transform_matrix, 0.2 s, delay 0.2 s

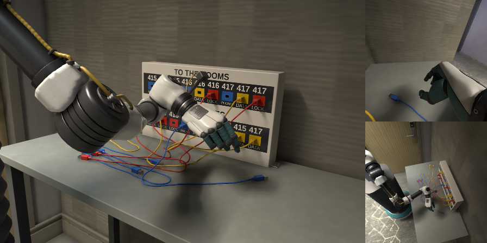R 278 -651 967, 14 -57 -81, -80 -55 24, 16, tips 15 25 124, 15 68 125, 7 44 74, -10 41 66, -21 39 59. Base. Camera -436 -649 1219, 95 16 -26, 18 -98 3
matrix: 0.578 -0.803 0.143 0.278 -0.617 -0.545 -0.567 -0.651 0.534 0.240 -0.811 0.967; gripper: 0.016; thumb: 0.015 0.025 0.124; index: 0.015 0.068 0.125; middle: 0.007 0.044 0.074; ring: -0.010 0.041 0.066; little: -0.021 0.039 0.059
base: 0.000 0.000 0.000

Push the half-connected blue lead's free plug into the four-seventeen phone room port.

matrix: 0.442 -0.880 0.172 0.299 -0.699 -0.459 -0.548 -0.726 0.562 0.122 -0.818 0.928
